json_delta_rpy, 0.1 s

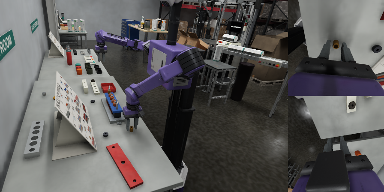R 398 -541 178, 0 0 -100, 100 0 0, 27. L 380 254 28, 0 0 -100, 100 -1 0, 36. Base. Camera 677 1049 635, -37 -82 -44, -93 37 8

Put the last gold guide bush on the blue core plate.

{"left": {"position": {"x": 0.1, "y": 0.1, "z": -1.7}}}
